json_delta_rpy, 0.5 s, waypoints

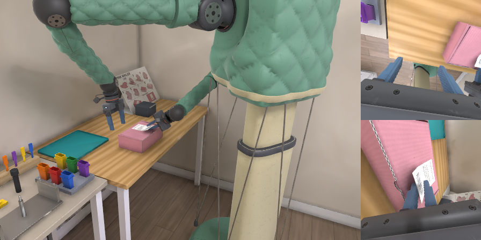R 480 306 103, 67 47 -57, 47 33 82, 14. L 355 537 212, -14 -10 -98, 57 -82 0, 80. Base. Camera -906 921 798, 79 -47 -39, -50 -87 3

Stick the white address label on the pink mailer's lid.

{"right": {"position": {"x": -26.7, "y": -18.7, "z": 15.3}, "rotation": {"roll": -1.9, "pitch": 3.1, "yaw": -0.1}}, "left": {"position": {"x": -0.2, "y": -0.4, "z": 0.3}}, "base": {"forward": -0.1, "left": 0.0, "turn_left": 0.0}}
